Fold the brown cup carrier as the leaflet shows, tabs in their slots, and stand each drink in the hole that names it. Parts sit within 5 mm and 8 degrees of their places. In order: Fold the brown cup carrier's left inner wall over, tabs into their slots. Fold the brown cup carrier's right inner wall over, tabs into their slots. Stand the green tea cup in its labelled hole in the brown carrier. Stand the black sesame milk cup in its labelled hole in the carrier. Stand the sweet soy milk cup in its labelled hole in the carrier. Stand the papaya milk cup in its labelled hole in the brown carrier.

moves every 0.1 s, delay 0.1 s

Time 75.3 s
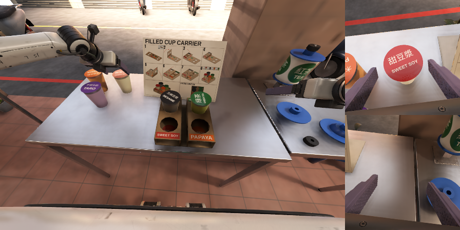C551 R609573336511567574599500485101e640537222 L431583392501575566600500497104e390525285

L502526523
L502525521
L501515514
L501506506500500499496
L500502501500500500500
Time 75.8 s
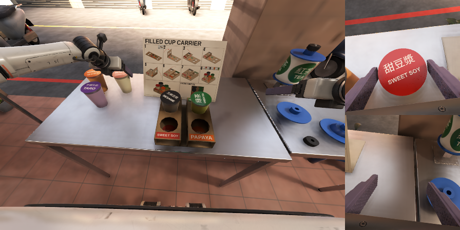C551 R609573336511567574599500485101e640537222 L432593401502576566600500497096e397530291

hold
L500500500500500500496
hold
L500500500500500500496
hold
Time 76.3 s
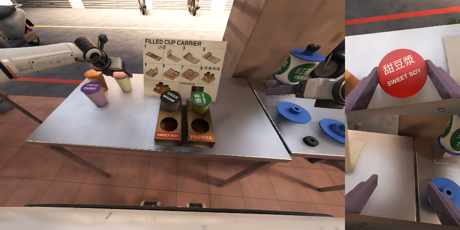C551 R609573336511567574599500485101e640537222 L432593401502576565600500497088e397530291

L500500500500500500496
hold
L500500500500500500496
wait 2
L501482494
L502464485
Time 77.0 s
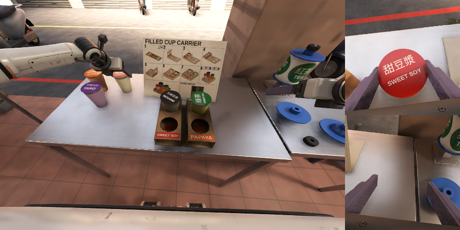C551 R609573336511567574599500485101e640537222 L432593400502576565600500497087e396529290

L505455474
L507460463e480479478
L510466458501499500500
L513472455
L517477454500499500500
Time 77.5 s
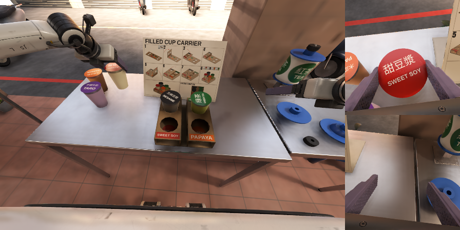C551 R609573336511567574599500485101e640537222 L435573382501575566600501498087e386520279

L521481453
L525484454500499499500e496488490
L528486455
L531489456500499500500
L534492459
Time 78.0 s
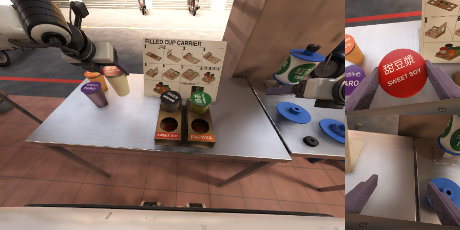C551 R609573336511567574599500485101e640537222 L448565357500575566600500500087e384514274

L538494462500499500500
L541495463
L543498466500499500500e531480521
L545501470e539479523
L547503473500499500500e546482525
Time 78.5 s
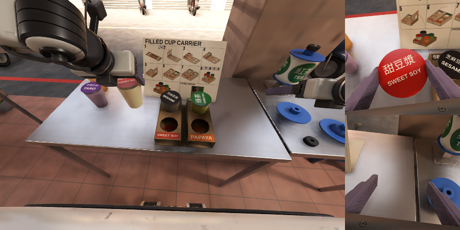C551 R609573336511567574599500485101e640537222 L469563337498575566600501502087e399505284

L548505476e550486524
L546509481500499499500e551491521
L542512485e549496518
L535517489e542502515
L527519493500500500500e534506511
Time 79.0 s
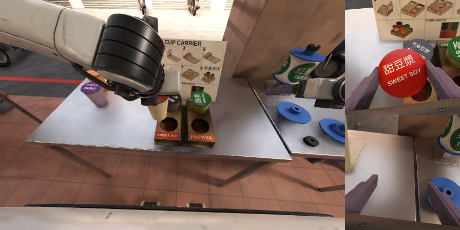C551 R609573336511567574599500485101e640537222 L494568326497575566600500504087e426501295

L515512497e519505506
Le505501502
hold
hold
L500510500500500500490
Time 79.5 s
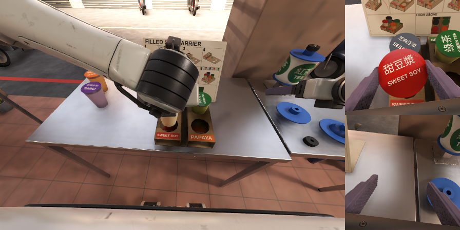C551 R609573336511567574599500485101e640537222 L499573325497576565600500504087e431503297

L501520499
L501525499
L500525499
L500524499
L500522499e506510504
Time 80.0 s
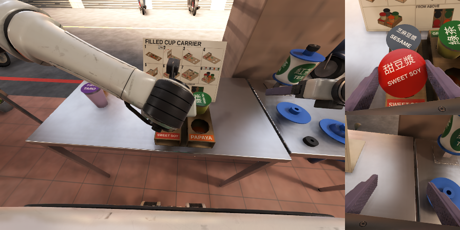C551 R609573336511567574599500485101e640537222 L500587324497576565600500504086e434510301

L500517500e504508503
L500512500500500500514e503505502
hold
L500500499
hold
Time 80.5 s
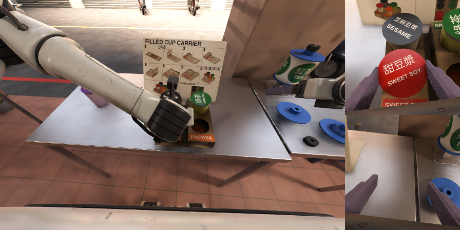C551 R609573336511567574599500485101e640537222 L500592325497575566600500504100e435512302

hold
hold
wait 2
L501487491
L500473485500499499500
L495468492498494496500
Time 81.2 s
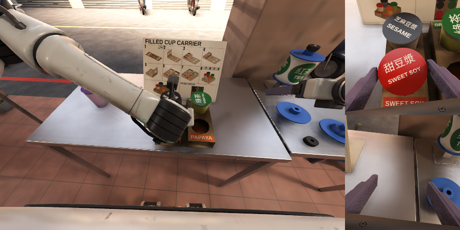C551 R609573336511567574599500485101e640537222 L500588322497575566600500504100e435509300

L488470506496487492503
L476473523494480487500
L464477535492476485500
L456483538491477486500
L452489536492480488500e455508483
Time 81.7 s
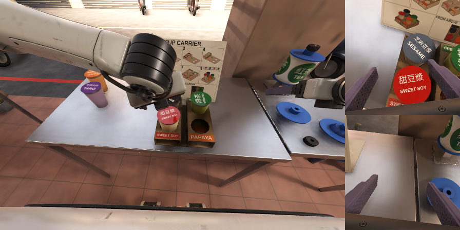C551 R609573336511567574599500485101e640537222 L485572334494584553589480541103e414509295

L449494534494484490500e458509481
L447496532496487492500e462511481
L445500531497489494500
L445503530498492496500
L445504530499495498500
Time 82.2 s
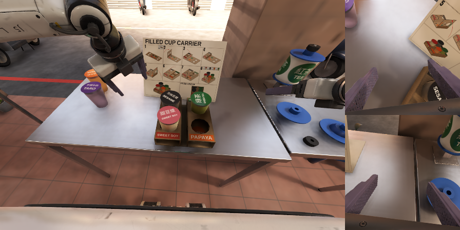C551 R609573336511567574599500485101e640537222 L455571352495590544573473563103e393516285

L445505530501498499503
L444506530504501502500
L444506531506504505500e483509484
L444507531506507508500e486506485
L444506532508510511500
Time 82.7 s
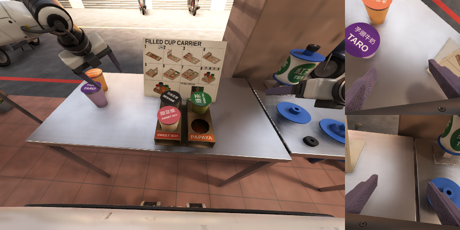C551 R609573336511567574599500485101e640537222 L427574367493587549576473559106e383522276

L445505534509514515500
L446505535509517519500
L452504533509518522500
L462504531508517521500
L476513528505511513500
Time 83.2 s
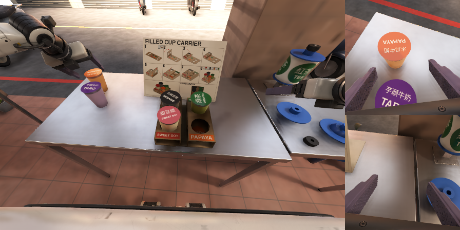C551 R609573336511567574599500485101e640537222 L396578387483573566596497529106e380527273

L490520525
L498515516
hold
L502499500501500500500
hold
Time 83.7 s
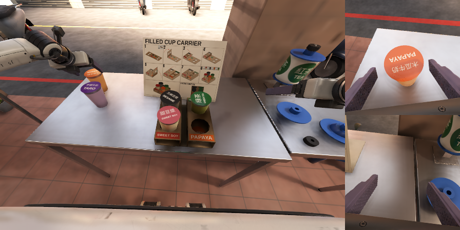C551 R609573336511567574599500485101e640537222 L393583394482571568597500525106e382530277

L501502503500500500496
L498513513e509503511
L496523522e516506519
L495522521
L497515514
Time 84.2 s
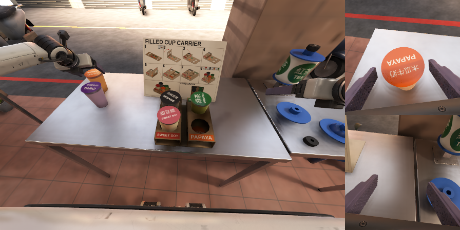C551 R609573336511567574599500485101e640537222 L392591401482572568597500525102e388532283

L498506506501500500496
L500501502
L500500500500500500496
hold
L500500500500500500496
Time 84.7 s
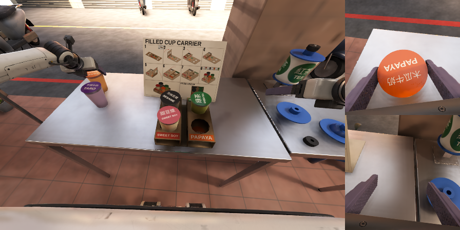C551 R609573336511567574599500485101e640537222 L391593403482571568597500525094e389533284

hold
L500500500500500500496
hold
L500500500500500500496
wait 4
L505482498
